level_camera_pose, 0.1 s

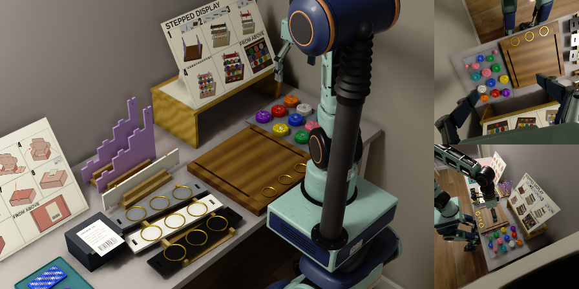R 233 911 1557, 0 100 0, -74 0 -68, 138. Base. Camera 1206, -1 61 79, 100 1 0
R558728639500600500426500432138 B500500500

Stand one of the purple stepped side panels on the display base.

B539499518
